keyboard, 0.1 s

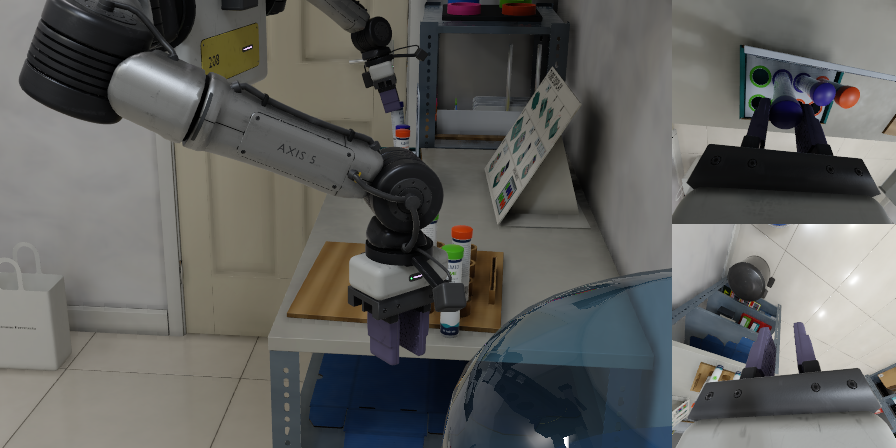R 64 456 895, 1 100 0, -81 0 -58, 26. L 131 482 2181, 29 95 -14, -7 -12 -99, 33. Base. Camera 1528, 0 34 94, 100 0 0

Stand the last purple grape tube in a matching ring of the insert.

L> d5 f6 s4 i1 j2 x6
